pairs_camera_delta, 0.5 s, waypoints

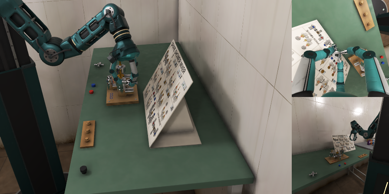R -66 -64 1079, 5 86 50, -53 -40 74, 40, tips 0 -28 152, 24 14 152, -24 14 152. Base. Camera 1544, -5 -86 -50

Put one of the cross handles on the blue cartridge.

position x=+1 y=+0 z=+0 rotation rx=-0.2 ry=-0.3 rz=+0.0 grip=-15 thumb thumb_x=+0 thumb_y=+11 thumb_z=-4 index index_x=-12 index_y=-10 index_z=-5 middle middle_x=+12 middle_y=-9 middle_z=-5 | base forward=-31 left=-1 turn_left=+4.1
